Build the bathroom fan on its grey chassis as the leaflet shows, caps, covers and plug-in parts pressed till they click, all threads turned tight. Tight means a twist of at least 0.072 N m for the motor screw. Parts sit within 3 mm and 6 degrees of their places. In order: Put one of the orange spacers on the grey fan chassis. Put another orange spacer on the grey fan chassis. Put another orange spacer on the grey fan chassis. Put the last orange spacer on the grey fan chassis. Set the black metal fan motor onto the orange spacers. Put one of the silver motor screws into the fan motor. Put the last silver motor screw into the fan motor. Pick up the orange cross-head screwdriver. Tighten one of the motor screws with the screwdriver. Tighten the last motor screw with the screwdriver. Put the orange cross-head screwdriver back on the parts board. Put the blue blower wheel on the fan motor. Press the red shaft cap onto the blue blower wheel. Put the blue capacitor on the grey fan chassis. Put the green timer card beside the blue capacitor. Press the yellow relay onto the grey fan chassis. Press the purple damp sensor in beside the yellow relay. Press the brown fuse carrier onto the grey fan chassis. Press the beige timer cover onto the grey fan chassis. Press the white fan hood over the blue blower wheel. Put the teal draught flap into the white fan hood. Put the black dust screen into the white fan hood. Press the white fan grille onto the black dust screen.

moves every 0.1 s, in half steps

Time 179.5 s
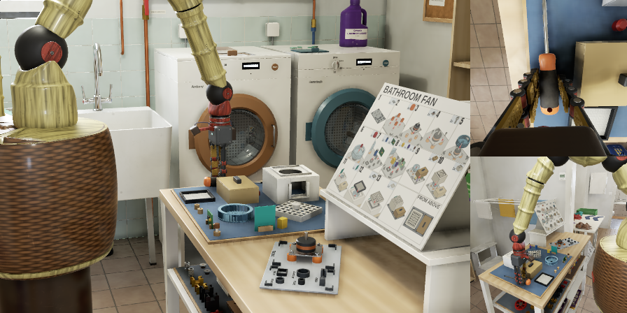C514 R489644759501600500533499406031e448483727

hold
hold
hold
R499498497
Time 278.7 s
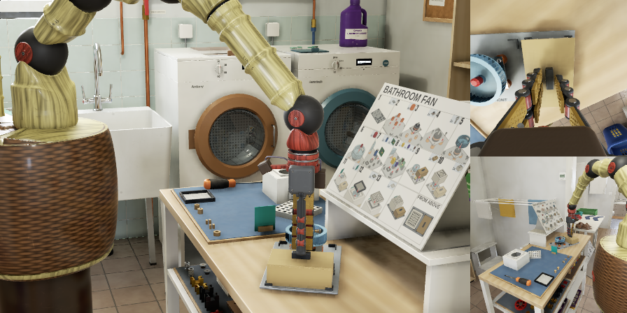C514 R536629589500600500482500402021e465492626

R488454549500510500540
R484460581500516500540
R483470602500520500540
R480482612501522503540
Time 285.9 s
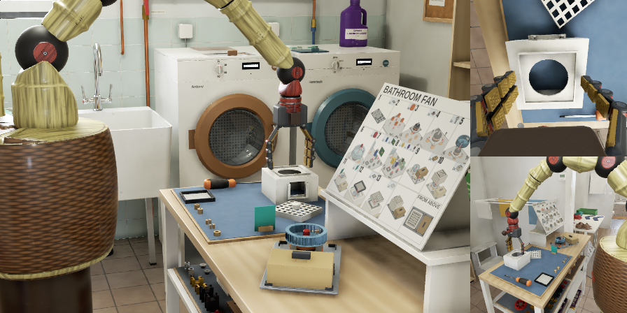C514 R541626737500600500404500471106e466487707

R498518499
R497510501
hold
hold
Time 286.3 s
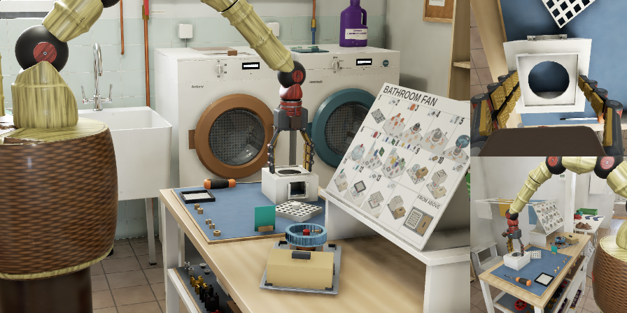C514 R541628737500600500404500471097e467489707

hold
hold
R496498498
R496496498
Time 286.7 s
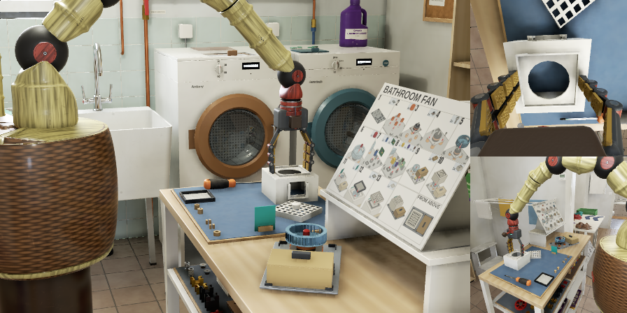C514 R541628737500600500404500471097e467489707

R496490498
R496484498
R497476501
R497476501
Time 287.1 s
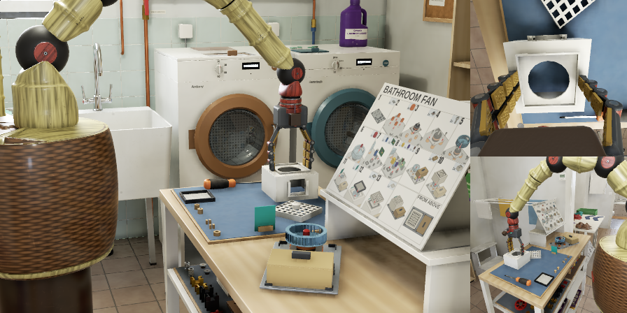C514 R541625737500600500404500471097e467487707

R497482501
hold
hold
hold
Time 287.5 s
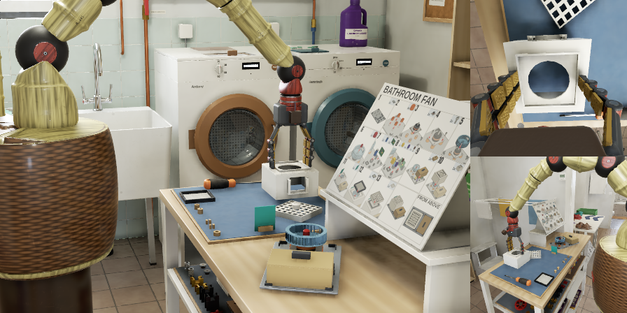C514 R541624737500600500404500471097e466486707

R496476498
R493456492
R487436481500492500500
R478434467500482500500
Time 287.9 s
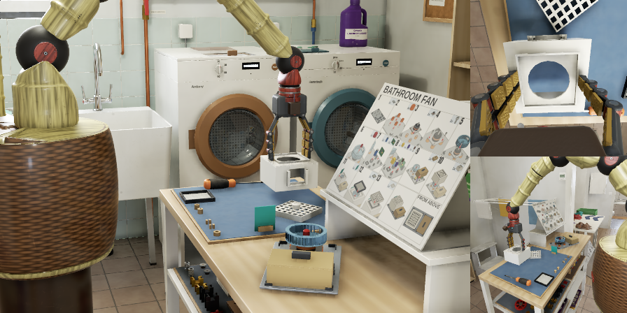C514 R540615734500600500405500468097e464481705

R472442456500470500500
R470458446499464502500
R471472444499462502500
R473478445499462502500
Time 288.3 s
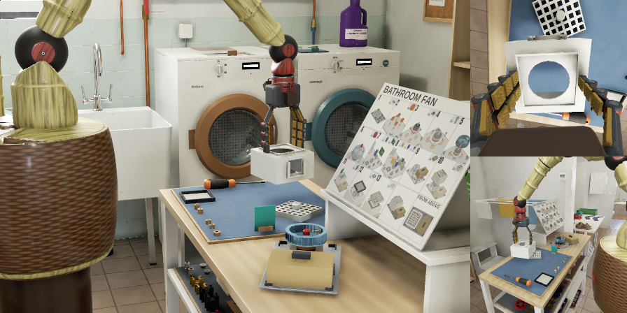C514 R534608723500600501417501444097e458471698

R474484443497462501500
R472488442497460501500
R473492441498460499500
R476492442500462500500
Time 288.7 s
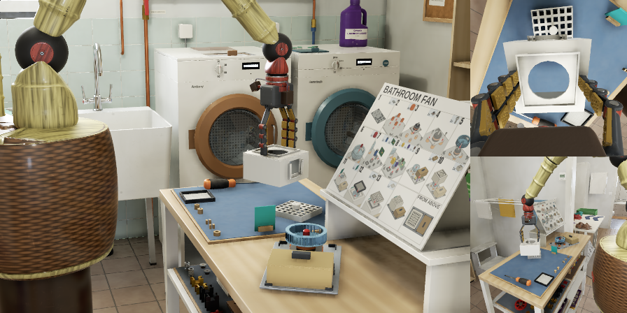C514 R529606711500600500437501423097e454466692

R479492441500462500500
R480494440499462502500
R481496438497462501500
R484494441498462499500
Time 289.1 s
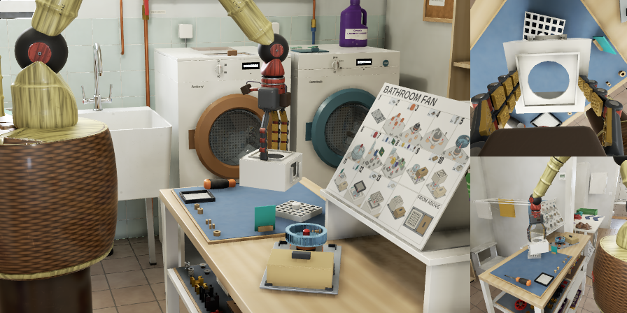C514 R525606699500600501461500408097e452463685

R486494440498460499500
R487494439498460499500
R487494439500462500500
R492494438500462500500
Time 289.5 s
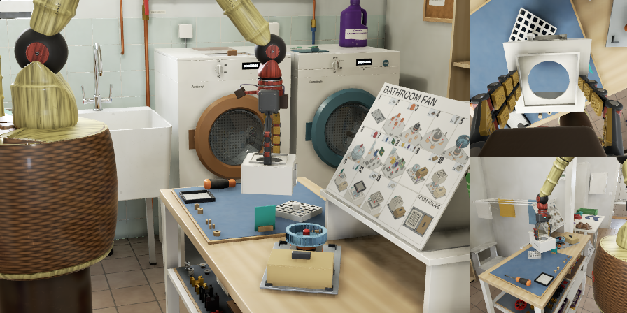C514 R523606686500600501488501401097e451461679

R492494438497462501500
R493494439497462501500
R498494439498460499500
R500494438498460499500
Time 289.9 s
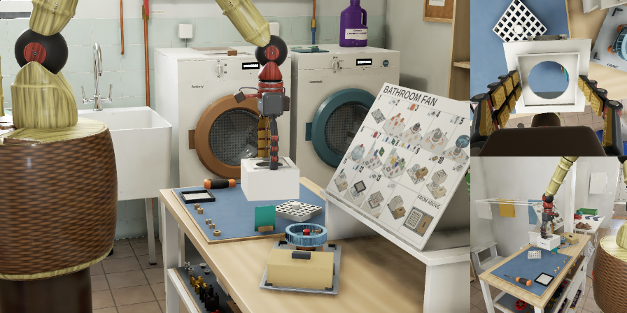C514 R523606673500600501518501402097e450460673

R500494438498462499500
R502494439500462500500
R505494438500462500500
R508494437498462499500
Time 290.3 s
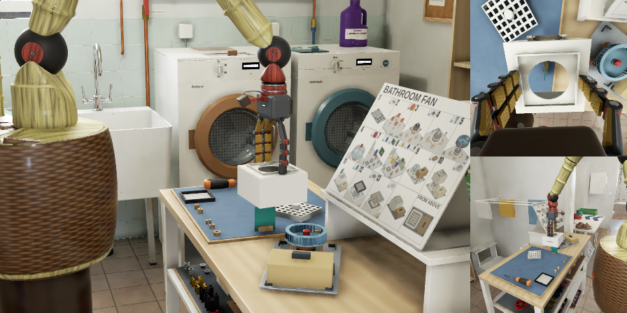C514 R524605660499600501545501410097e451461666

R509494440498462499500
R510494441498460499500
R513494440498460499500
R515494441498462499500
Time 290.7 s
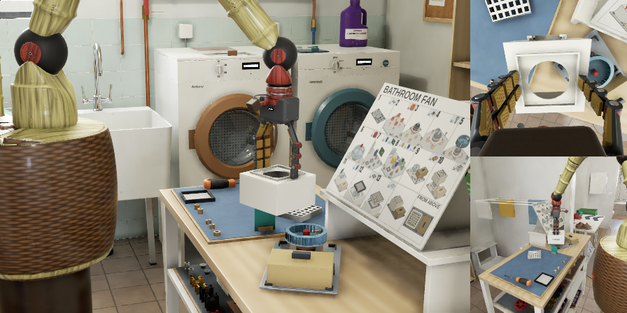C514 R527605647499600500569501427097e453462660

R517494441498462499500
R517494441498462499500
R518496442501462498500
R519498445500462500500
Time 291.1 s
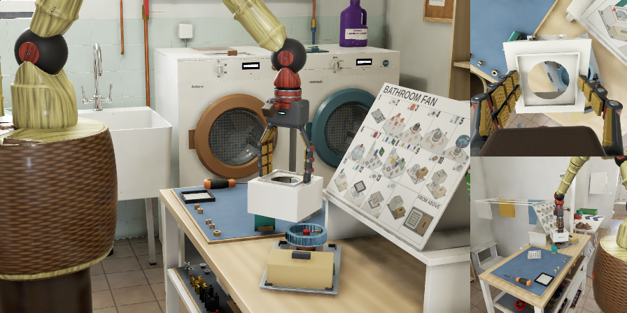C514 R531605635499600501586501449097e455465654

R522498444498462499500
R524502445498462499500
R522510449499462497500
R522516453499466497500
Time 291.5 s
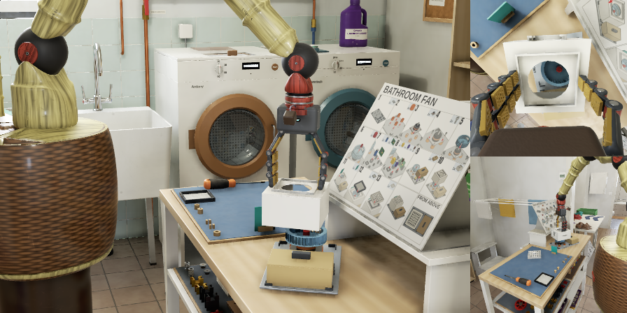C514 R537607624499600501597501475097e459470648

R517520464498478499500
R509522476498490499500
R502524490
R499524497
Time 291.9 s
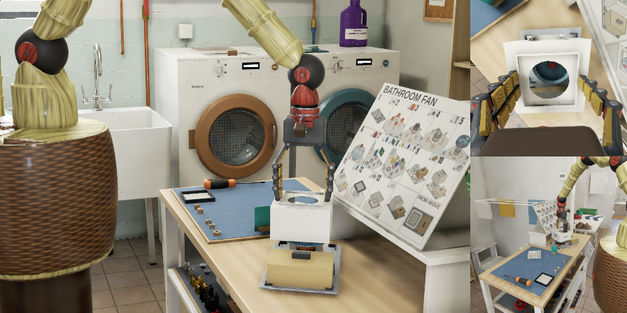C514 R539613619500600500598500482097e462475644

R497526501
R497528501
R496528500
R498528499
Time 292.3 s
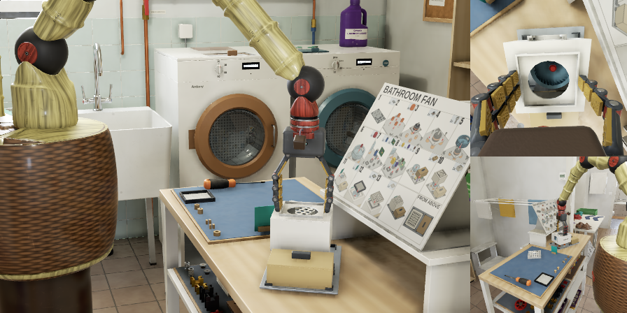C514 R539620619500600500598500482097e464479644

R496528500
R497522501
R497510501
hold
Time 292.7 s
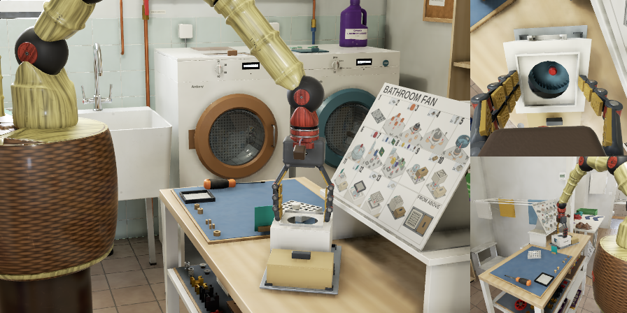C514 R539624619500600500598500482097e466483643

hold
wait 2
R497496501500498500500
R499498502
R503500504
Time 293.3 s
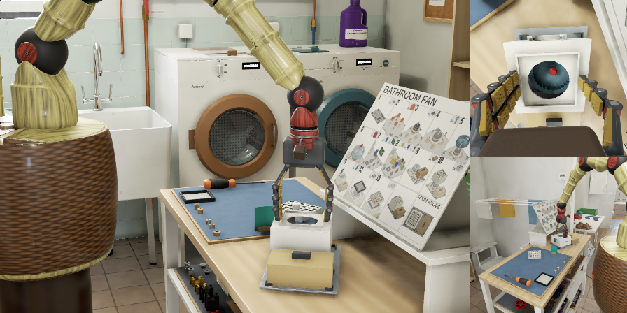C514 R539625619500600500599500483097e466483643

R505500504
R504498506
R504498506
R504498506
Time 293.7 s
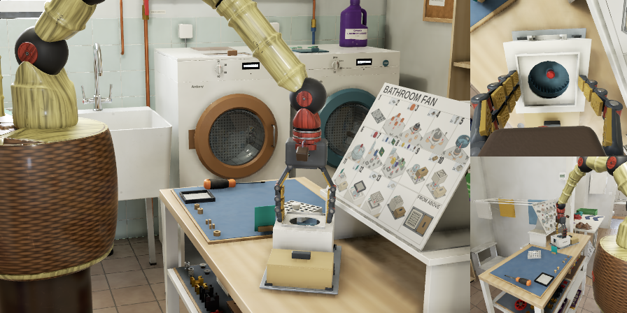C514 R541625620500600500599500483097e467484644

R501500503
R498502499
R496504498
R496506500
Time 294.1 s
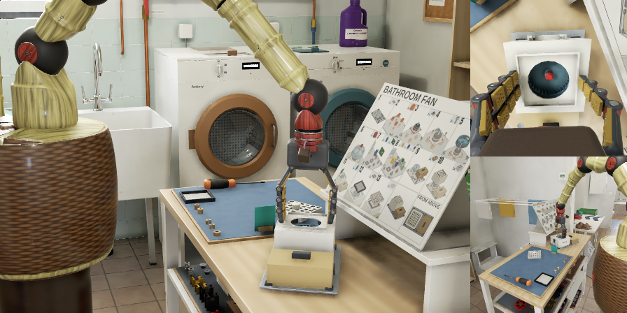C514 R541626620499600501599501483097e468485643

R497494501498500499500
hold
hold
hold
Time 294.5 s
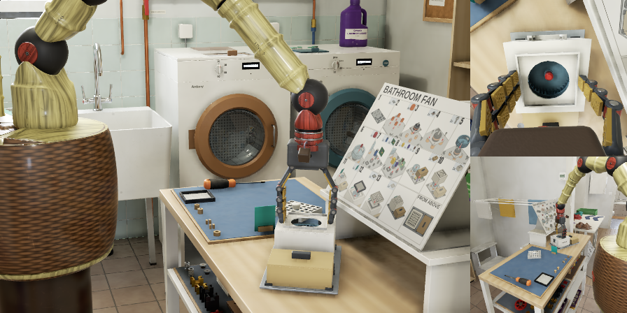C514 R542626620499600500599501483097e468485644

hold
hold
R496496500
R496498500
R496498498
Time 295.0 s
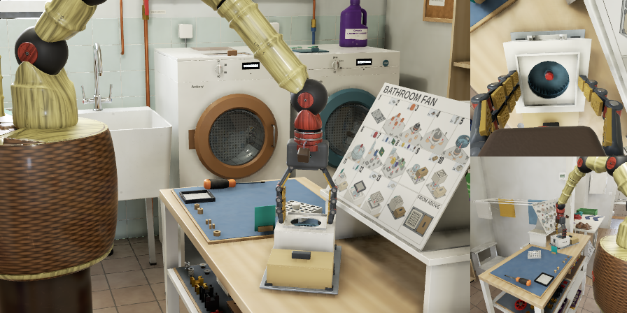C514 R541626620500600500599500483097e468485644

hold
hold
R498496499
hold
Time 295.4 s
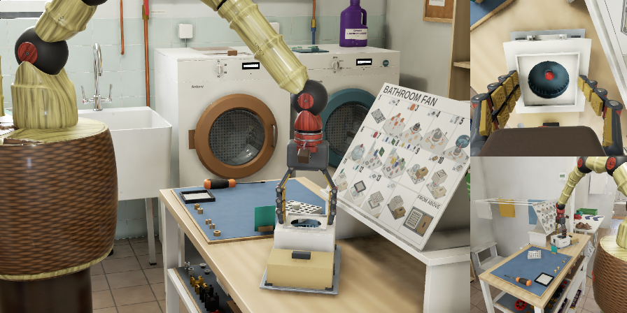C514 R541627620499600500599501483097e468485643

R497494501
R496496503
R496500503
R497502501
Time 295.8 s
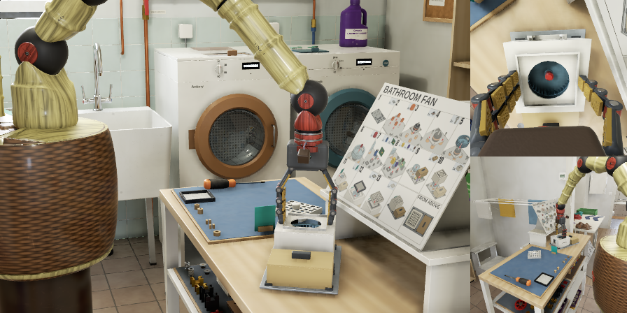C514 R541627620500600500599501483097e468486644

R497504501
R497502501
hold
R497500501501500498500
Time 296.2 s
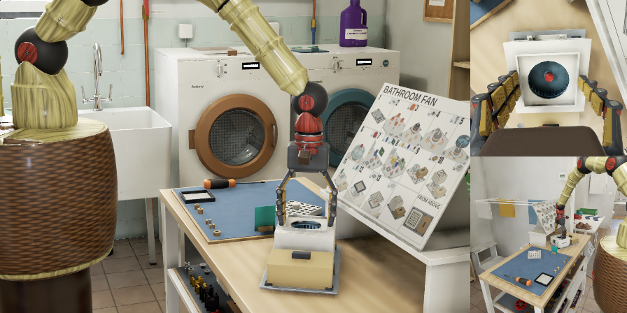C514 R542628620499600500599501483097e469486644

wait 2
R496500500
R496504500
R496508500
R494512499
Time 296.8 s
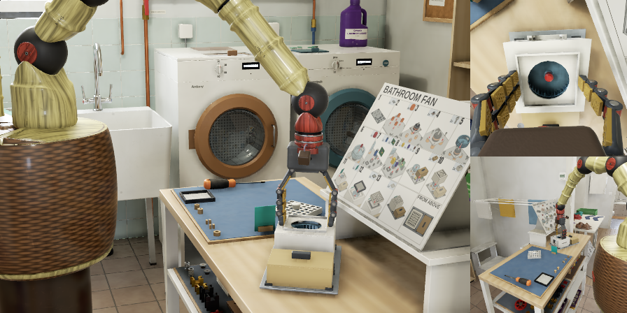C514 R542628620499600500599501483097e469487644

R493516501
R493520501
R493524501
R493526501
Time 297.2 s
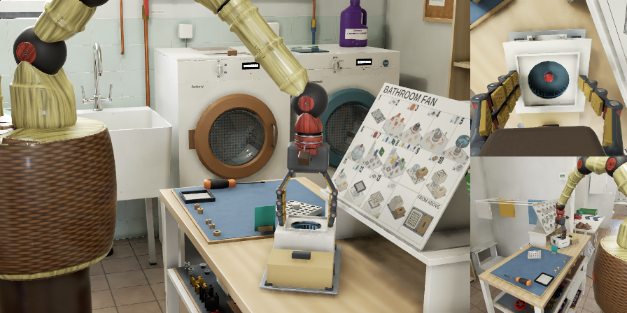C514 R542628620499600500599501483097e469487643

R490530502
R490534502
R490536502
R498496499
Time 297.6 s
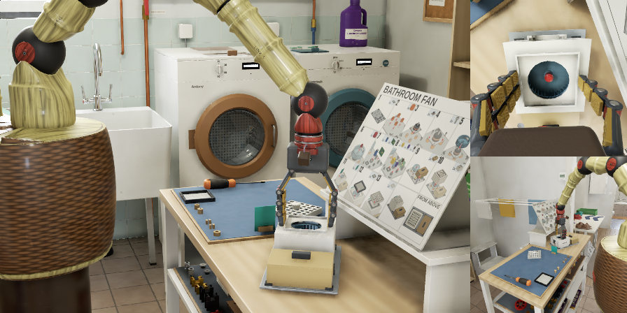C514 R542628620499600500599501483097e470488643

hold
hold
hold
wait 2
R496496500501500498510
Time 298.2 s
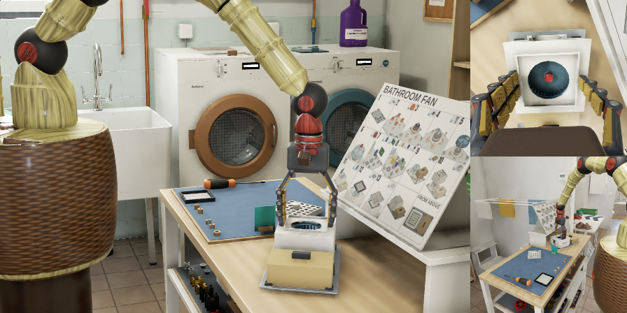C514 R542628620499600500599501483097e469487643

R496496500501500498508
hold
hold
hold
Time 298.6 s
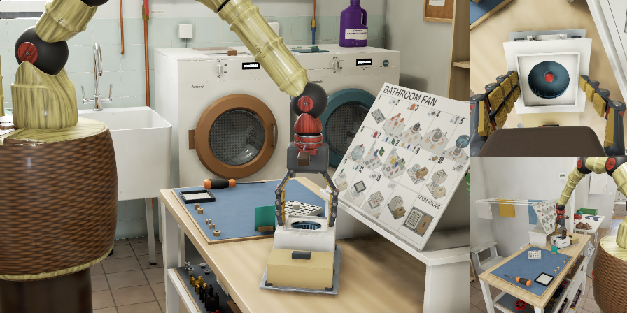C514 R541628620500600500599500483104e469486643

hold
hold
hold
R496478503
R495462506500502500500
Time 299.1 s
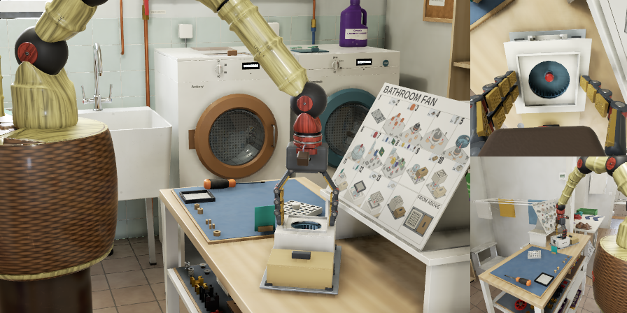C514 R541627620500600500599500483105e468485643

R489452519500510500500
R477458534500520500460
R475468543500530500460
R474480545500536500460
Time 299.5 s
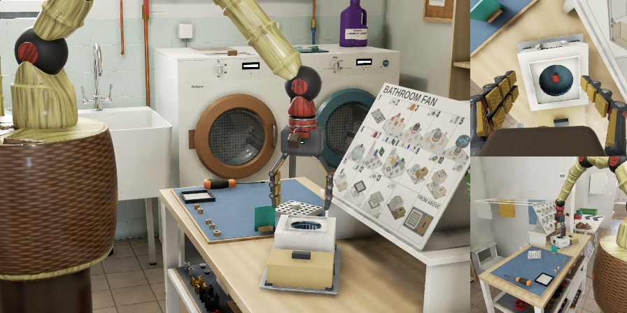C514 R538619626501600500595499470105e464478648

R473492547502538501500
R474494545502538501500
R471498546502538501460
R473498547500538500460
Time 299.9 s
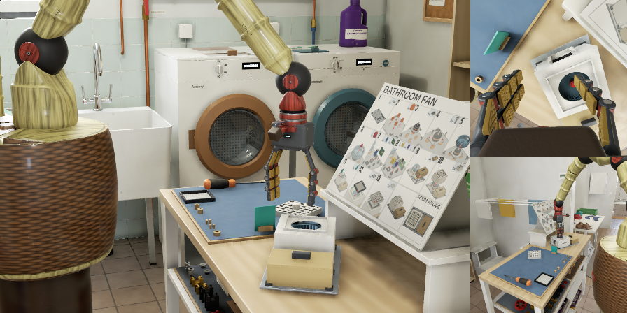C514 R534618636501600500583500445082e461474653

R471502546500538500460
R473500547500538500460
R471504546502538501460
R473504547502538501460
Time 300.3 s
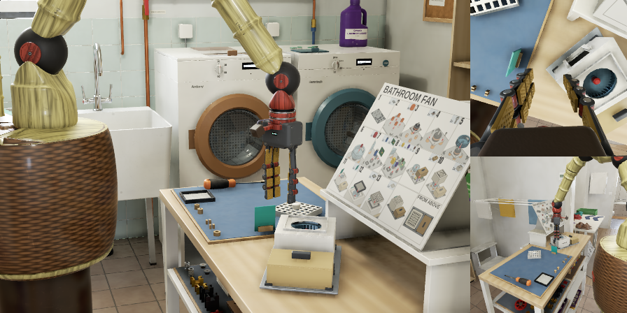C514 R528619646500600500565499424046e459471658

R474504545502538501466
R473506547502538501500
R473508547500538500500
R474512545500536500500
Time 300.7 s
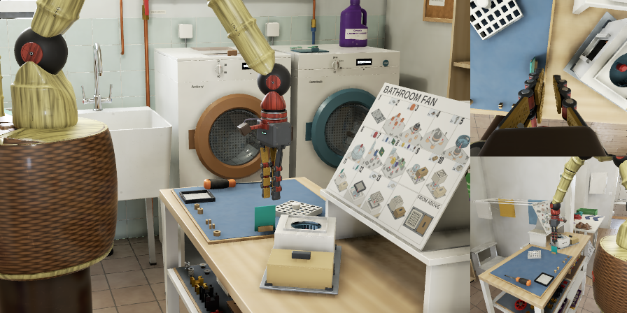C514 R524621656500600500541500409012e458470663

R478518538502526501500
R483520527502514501500
R487514514
hold
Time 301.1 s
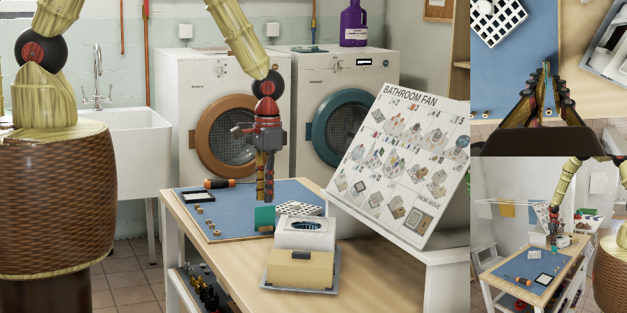C514 R520626662499600500529500404012e459471666

R497496501501500498500
hold
hold
R494506504
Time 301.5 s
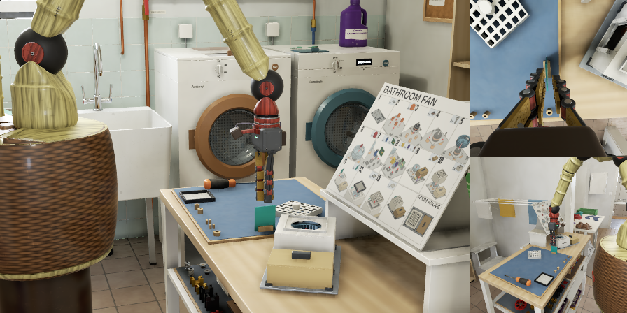C514 R520626662500600500529500404012e459471666

R493516506500500500488
R493522506
R496520503
R496512500
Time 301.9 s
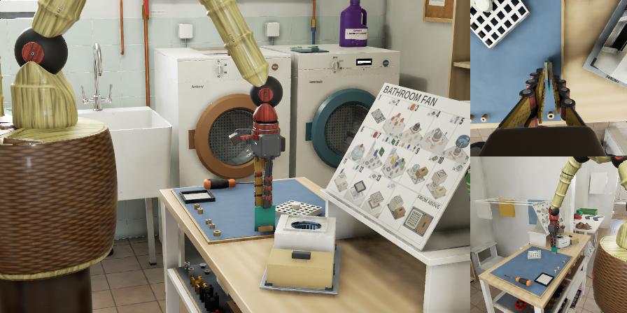C514 R520630663500600500529500404012e461474666

hold
hold
hold
R497496501
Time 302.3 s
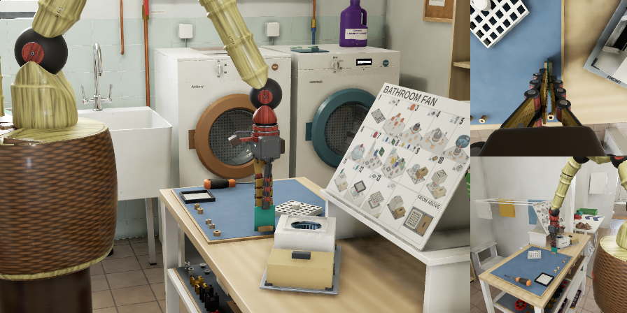C514 R519631663500600500529500404002e461474666

hold
hold
R497486501
R498474499
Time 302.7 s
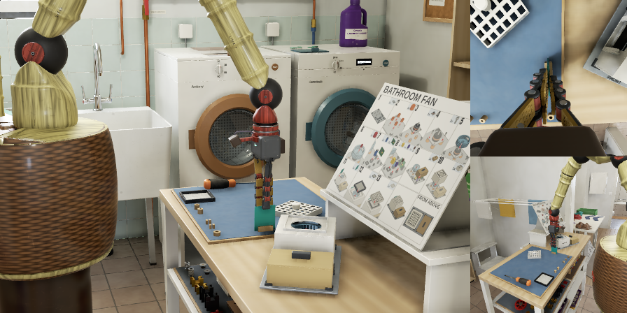C514 R519630663500600500529500404002e461474666

R502460496
R508450488500502500500
R526444473500512500500
R543444456500524500500
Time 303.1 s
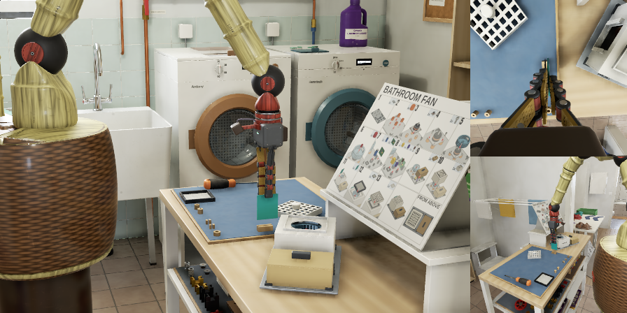C514 R522621660501600500526500403002e458469665

R552450445500532500500
R556456442500534500500
R557464441500534500500
R556470442500534500500
